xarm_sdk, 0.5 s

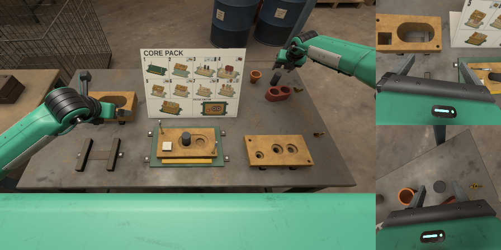R 828 -469 103, 40 -12 -91, -28 -96 0, 63. L 507 270 174, 56 -10 -82, -17 -99 0, 110. Base. Head 0 57. Camera 125 0 672, 54 0 -84, 0 -100 0
right.set_servo_cartesian([828.2, -469.0, 103.0, -179.9, -24.8, -16.2])
right.set_gripper_position(486)
left.set_servo_cartesian([507.5, 270.4, 174.4, 179.9, -34.8, -9.6])
left.set_gripper_position(850)
base.move(0.0, 0.0, 0.0)
head.move(0.0, 57.0)

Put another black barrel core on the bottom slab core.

right.set_servo_cartesian([829.6, -468.7, 58.0, -179.9, -24.9, -16.2])
right.set_gripper_position(409)
left.set_servo_cartesian([507.9, 270.4, 174.2, 179.9, -34.8, -9.6])
head.move(0.0, 56.9)
